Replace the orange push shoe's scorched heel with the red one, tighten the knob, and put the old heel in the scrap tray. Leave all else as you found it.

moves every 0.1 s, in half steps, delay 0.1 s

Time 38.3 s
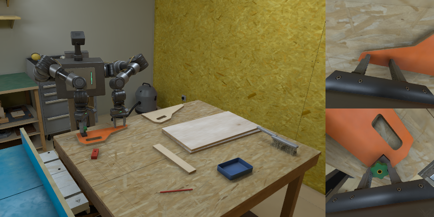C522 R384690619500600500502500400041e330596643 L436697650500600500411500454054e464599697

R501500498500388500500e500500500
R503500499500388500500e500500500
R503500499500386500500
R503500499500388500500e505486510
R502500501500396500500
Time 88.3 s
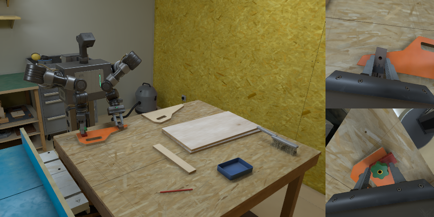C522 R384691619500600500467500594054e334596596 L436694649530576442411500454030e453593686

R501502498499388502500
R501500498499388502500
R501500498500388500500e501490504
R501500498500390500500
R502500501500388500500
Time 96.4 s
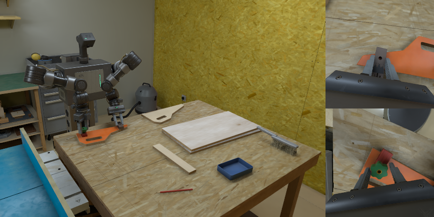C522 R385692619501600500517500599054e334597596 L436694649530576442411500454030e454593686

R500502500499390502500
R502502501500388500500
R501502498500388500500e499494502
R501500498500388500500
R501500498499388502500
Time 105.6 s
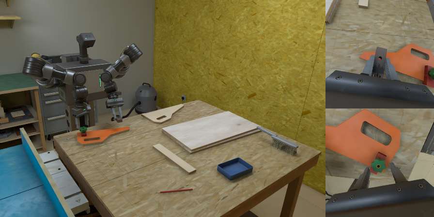C522 R383682619499600500448500415057e330588600 L434677645530577443411500454030e454580694

R458440475 L491458484e495472521
R470456483500500500500 L496480492e496484511
R482472490
R493488496
R499498497
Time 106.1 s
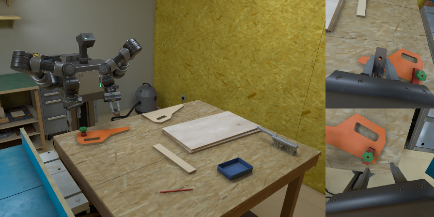C522 R374668613500600500448500415057e316581602 L432667641530576443411500454030e453574698

hold
hold
hold
hold
R499500502
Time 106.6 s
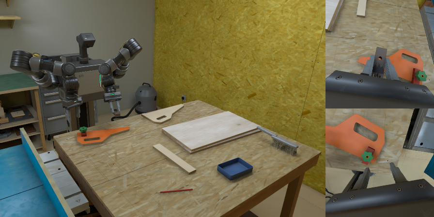C522 R374668613499600500448500415057e316581602 L432667640530576443411500454030e453574698

hold
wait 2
B500500501
B500500506
B500500513
B500500520
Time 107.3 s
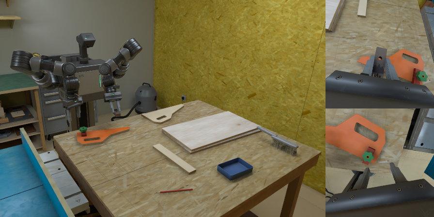C522 R375668613500600501449500414057e316581602 L433667641530577443412500453030e453574699

B500500526
L501500503 B500500533
R502500501 B500500539
B500500545
B500500550
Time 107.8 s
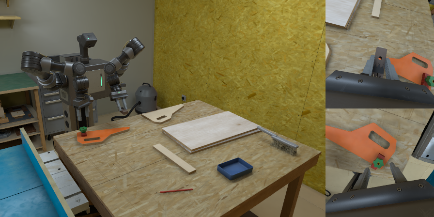C522 R389668617499600500459500409057e331581598 L444668651537576447418500443030e457574710

R501500503 B500500556
L501498503 B500500561
B500500565
L501500503 B500500569
R502498501 B500500573
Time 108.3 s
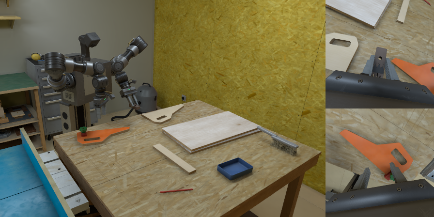C522 R418668630499600500483500401057e369581597 L463667677549576458435500424030e461574738

B500500576
B500500579
R499500502 B500500581
B500500582
B500500585
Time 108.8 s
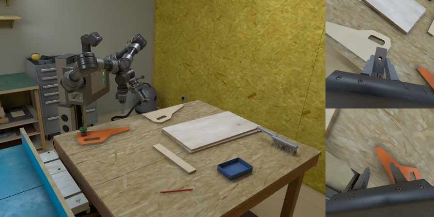C522 R447668653499600500513500401057e410581608 L476668712559577474460500408030e456574770

B500500586
B500500586
B500500585
B500500583
B500500582
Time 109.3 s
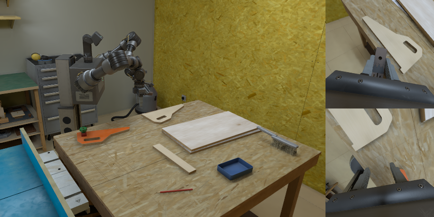C522 R469668687499600500544500410057e447581632 L478668751564577494491500400030e440574800

B500500581
B500500579
B500500575
B500500572
B500500567
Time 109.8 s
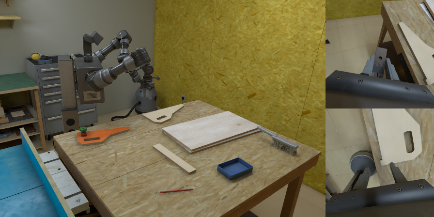C522 R478668719499600499566500425057e470581657 L469668783563577511517500402030e423574819

B500500564
B500500558
B500500553
B500500547
R499500497 L501498498 B500500542
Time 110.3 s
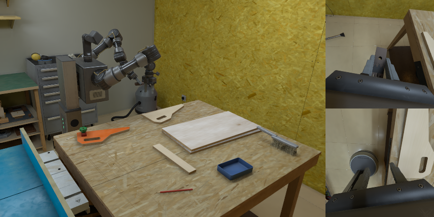C522 R479668747499600499581500441057e485581686 L456668808559577525539500408030e402574832

B500500536
L501500498 B500500530
B500500523
R501500498 L501500498 B500500517
R501500496 B500500510
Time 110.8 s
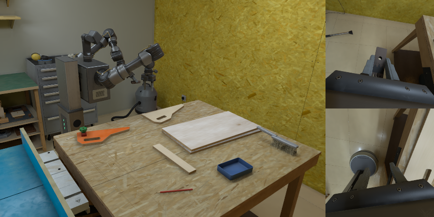C522 R477668762500600499587500451057e490581703 L447668819556576532549500413030e389574837

hold
B504500500
B509500499
B516500499
R502502505500500500500 B522500499
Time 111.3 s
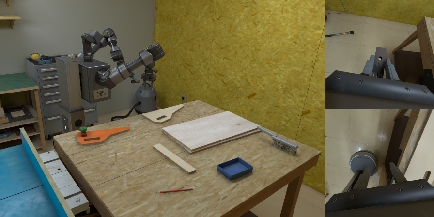C522 R479668765500600500588500452057e494581708 L449667822556576533550500414030e390574840

B528500498
B534500498
B540500497
R502500501 B545500497
B550500497
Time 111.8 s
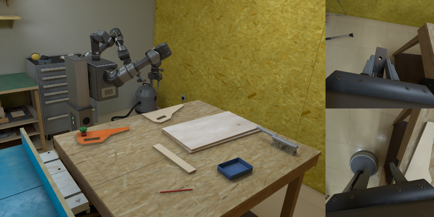C522 R494668777500600500587500451057e508581720 L464667834556576532550500413030e406574853

B554500497
B559500497
B562500497
B565500496
B567500496
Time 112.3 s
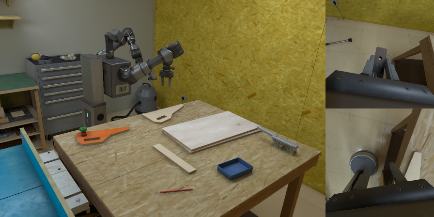C522 R519668797500600500587500451057e532581739 L490667855556576531549500413030e431574874

B570500496
B571500496
B572500496
B573500496
B574499495
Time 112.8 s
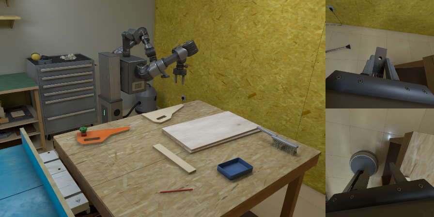C522 R545668818500600500586500450057e555581758 L517667876557576531548500412030e456574893

B574499495
B572500498
B570500499
B567500496
B566500496
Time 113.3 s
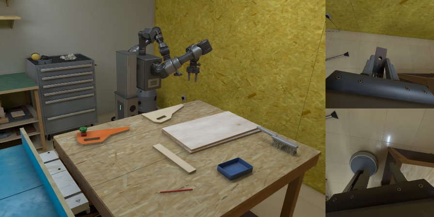C522 R579668843500600500585500448057e591581785 L551668902557577530546500411030e494574923

B562500497
B559500496
B555500496
B550500497
B545500498
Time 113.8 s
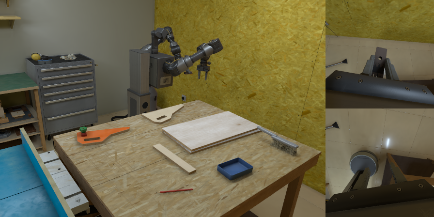C522 R604668862500600500585500447057e615581803 L577668921557577529545500411030e519574942

B540500498
B534500498
B529500498
B523500499
B517500499
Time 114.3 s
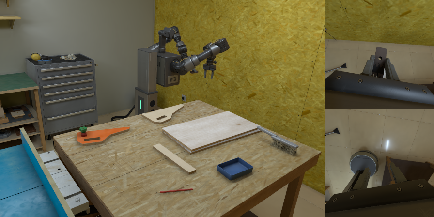C522 R617668871500600500585500447057e626581812 L591668930558577529545500411030e532574951

B510500500
hold
hold
hold
hold
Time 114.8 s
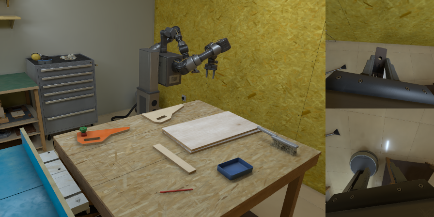C522 R619668873500600500584500446057e630581815 L593667932558576529545500410030e536574954

hold
B500500500
B502500498
B505500495
B509500491
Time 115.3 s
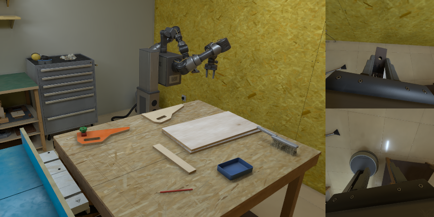C522 R620668873500600500584500446057e630581815 L594667932558576529544500410030e536574954

B513500487
B517500483
B521500480
B525499476
B528499472
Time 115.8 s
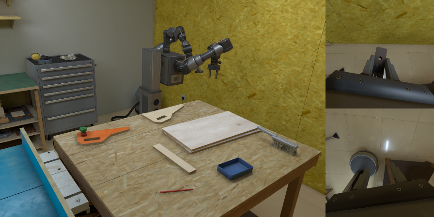C522 R628668871500600500581500442057e634581813 L605667932559576525539500408030e547574956

L503500499 B531499470
B535499468
R501500498 B539499464
B542498461
B545498458
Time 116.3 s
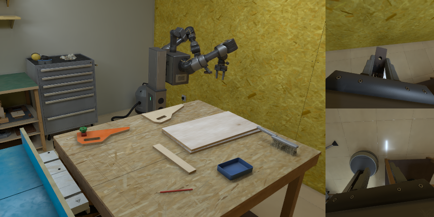C522 R644668865500600500573500432057e643581807 L629667928562576518528500404030e573574960

B548498456
B550498454
B553497450
B556497447
B559497446
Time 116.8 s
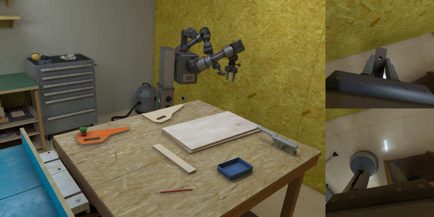C522 R668668851500600500558500419057e656581793 L666667916564576505508500400030e622574958

B562497444
L503502499 B563496441
B565496439
B568496437
R499500497 B570496436
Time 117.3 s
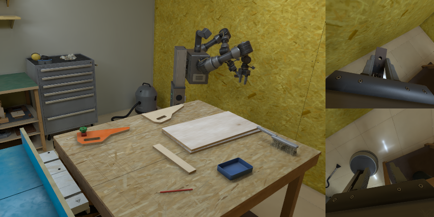C522 R693668830500600500538500408057e668581776 L706667894564576490485500401030e672574945

B570495434
B571495434
B572495434
B574495432
B575495431
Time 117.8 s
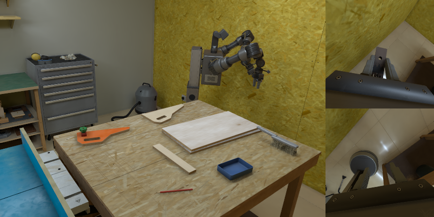C522 R713668801500600500513500401057e676581755 L742667859559576474460500408030e722574916

B576495430
B577494429
B576494429
B576494431
L496498499 B576495431
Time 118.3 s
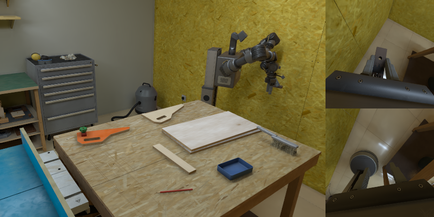C522 R726668764500600500486500401057e678581731 L770668812550576459437500423030e766574874

B575495432
B575495431
B575494430
B573494432
B572495435
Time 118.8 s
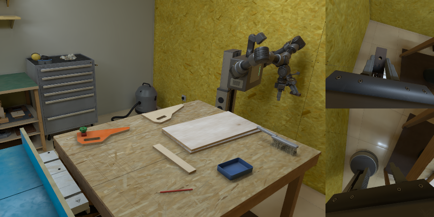C522 R729668727499600500459500409057e673581708 L784668761537577447418500443030e796574821

B571495438
B569495438
B568496440
B566496443
B565496443
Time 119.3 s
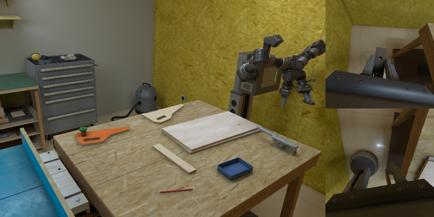C522 R724668696500600500441500420057e666581691 L785668718525577440408500462030e809574779

B562496445
L499498502 B559497449
B557497451
B554498453
B552498455
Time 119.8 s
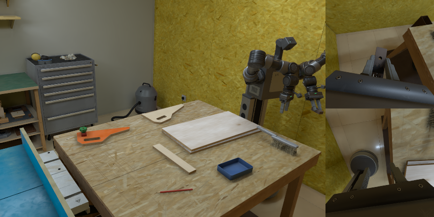C522 R711668666500600500423500436057e652581673 L775667672510577436401500485030e813574721

R500500500 B548498458
B545498461
B542499464
B540499467
B536499469
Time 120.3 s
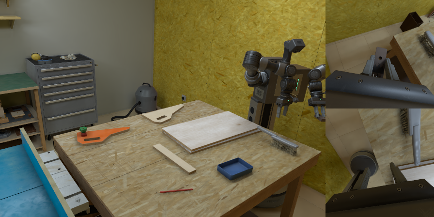C522 R699668648500600500415500447057e643581665 L764667646501577436400500499030e809574691

B533499471
B529500475
B525500479
B522500481
B518500483
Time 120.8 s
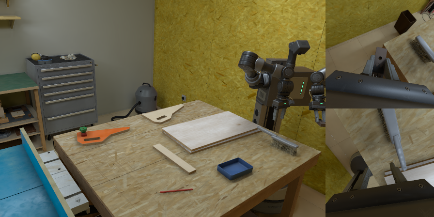C522 R689668636500600500410500457057e634581658 L753668626493577436401500510030e802574664

R503500499 L502500501 B514500487
B510500489
R501498503 B507500492
B503500494
L501498503 B501500494
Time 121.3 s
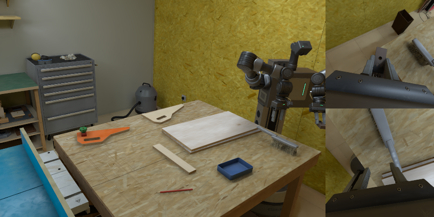C522 R686668632500600501408500460057e632581656 L750668621492577436401500513030e800574657

B500500490
B500500482
B500500475
B500500468
R497500501 L497500501 B500500462
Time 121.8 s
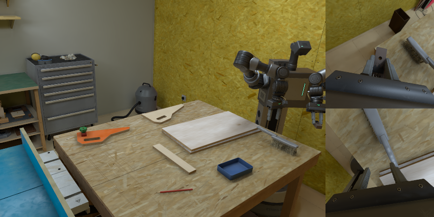C522 R680668636500600500406500465057e628581662 L743668621488576437402500519030e796574654

L497500501 B500500455
B500500449
R497500501 B499500443
B499500439
L499498502 B500500433
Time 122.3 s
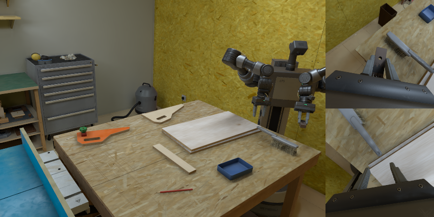C522 R660668649500600501401500483057e615581683 L719668623476577440407500537030e779574646

B500500429
B500500426
B500500422
B500500420
B499500419
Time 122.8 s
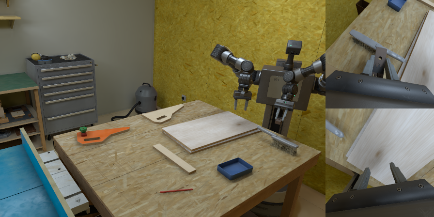C522 R637668675500600500401500511057e603581719 L686668633461577449421500561030e751574639

B499500416
L499498502 B500500416
B500500416
R500500500 L500500500 B500500415
B500500418
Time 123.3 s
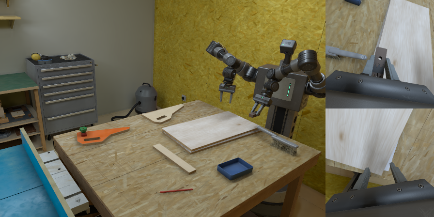C522 R620668711500600500409500542057e602581763 L654667656447577464444500583030e717574642

B500500421
B499500424
B499500426
B500500430
B500500434
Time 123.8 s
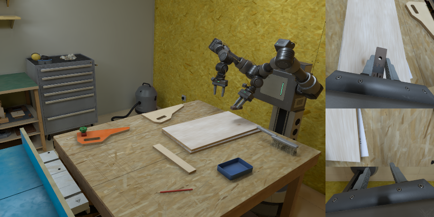C522 R616668748500600500425500566057e613581804 L632667685439577481470500595030e688574653

L501500498 B500500440
B500500445
B500500451
B499500457
R501500498 B500500464
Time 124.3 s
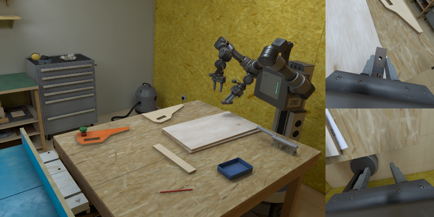C522 R619668774500600500441500581057e629581831 L622667709436577494491500600030e669574667

L501500498 B500500470
B500500478
R499500496 B500500485
L501498496 B500500493
hold
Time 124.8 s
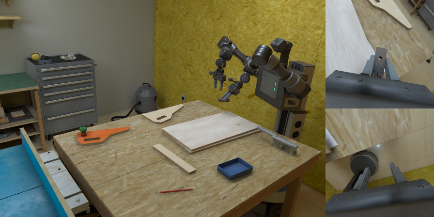C522 R622668785500600500448500586057e638581841 L619668720436576500500500600030e661574675

L501500498
hold
hold
L501500498
L499500485500498500500
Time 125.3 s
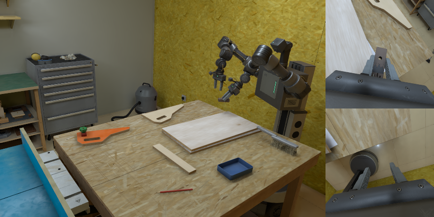C522 R622668785500600500448500586057e639581841 L619668720436576500500500600030e661574675

L496500463501496498500
L494502432501492498500
L489504408501490498500
L487506394501488496500
L488506388501486496500e521510401
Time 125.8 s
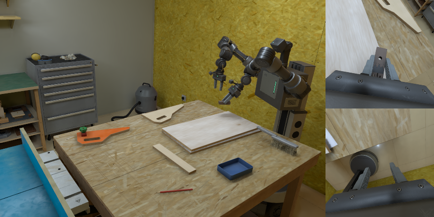C522 R622668785500600500448500586057e639581841 L617668701437578496492499600030e663576656

L489504389501486498500
L489502390499486497500
L489502390499486497500
L487504390501486498500
L487504390500486500500e544524416
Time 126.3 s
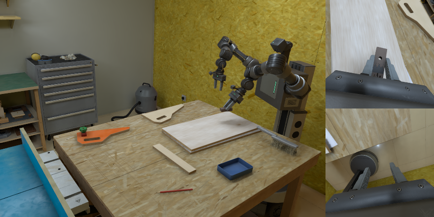C522 R622668785500600500448500586057e639581842 L614669671440579488480499598030e671581631

L488504388498486499500e547522423
L489502390498488499500e548524428
L489502390500486500500
L486504392500486500500e545546431
L486504392500486500500e543552436
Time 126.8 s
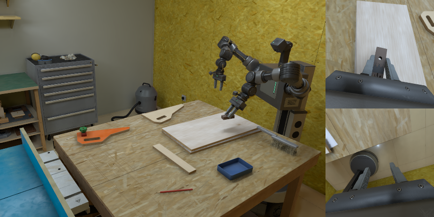C522 R622668785500600500448500586057e639581841 L611670644442580481469500595030e682587614

L487504390500486500500e543538449
L489502390498486499500e541526459
L489502390498486499500
L488502392499488502500e533538465
L487504390499488502500e529538470
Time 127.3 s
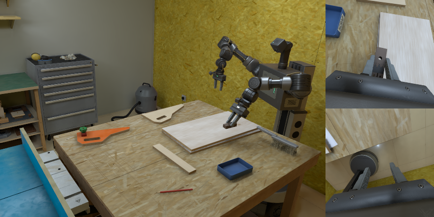C522 R622668785500600500448500586057e639581841 L607671611446580474456500590030e695600599

L489504389499486502500
L489504390497486501500
L488502392497486501500
L486502392497486501500
L486502392499486502500
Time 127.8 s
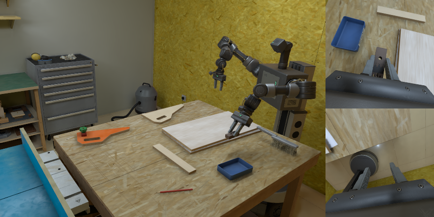C522 R622668785500600500448500586057e639581841 L604673581449579466445500584030e698606595

L486502392499486504500
L487502390497486503500
L486504392497486503500
L487508396497488503500
L487530407497486503500
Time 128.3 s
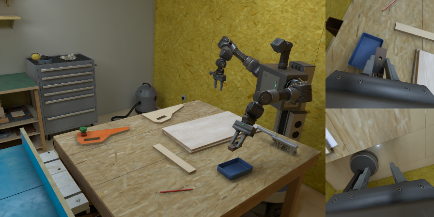C522 R622668785500600500448500586057e639581841 L601674554452578460436500577030e694610596

L489554427497486503500
L492558451499490504500
L495544473499494502500
L497526490
L497510501
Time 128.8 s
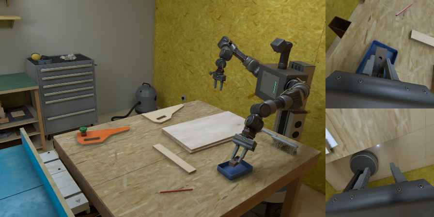C522 R622668784500600500448500586057e639581841 L599686539455577455429500571030e685621599

L499502504
hold
hold
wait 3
L499498502
hold
